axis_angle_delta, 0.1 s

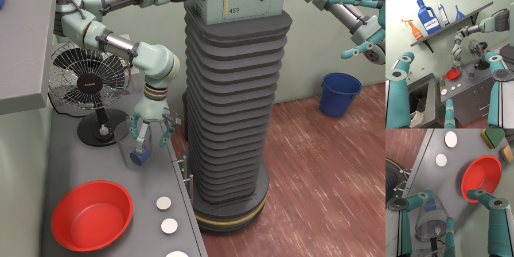R 405 -408 203, 15 -28 -95, -1 -96 29, 75, tips 0 -46 147, 40 23 146, -40 23 147. L 475 76 535, -18 -98 -7, -98 18 9, 142, tips 0 82 147, 71 -41 147, -71 -41 147. Camera 1036 -442 842, -70 19 -69, 27 96 -1

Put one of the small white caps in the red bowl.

right position: 3.8 1.0 -2.3; rotation: -0.41 -0.57 -0.71 12.6; gripper: 7.6; thumb: 0.0 0.0 0.0; index: 0.0 0.0 0.0; middle: 0.0 0.0 0.0
left position: 0.0 0.0 0.0; rotation: -0.72 -0.61 0.34 0.1
